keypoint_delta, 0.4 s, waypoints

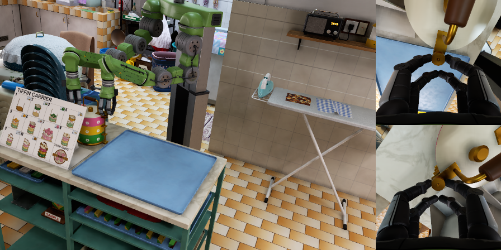R -512 757 1582, 0 100 0, 51 0 -86, 23, tips 18 -19 147, 18 20 146, -18 8 144, -18 -8 144. L -322 757 1522, 0 100 0, 19 0 98, 21, tips 18 18 146, 18 -19 146, -18 -5 143, -18 6 144. Base. Camera 1761, 5 46 89, 99 -11 0

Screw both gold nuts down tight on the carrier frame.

R498500513527499489471499512t500512495i500485494m500490496r500510496 L491500487515500473484500528t500490497i500516495m500508496r500491496 B500500500
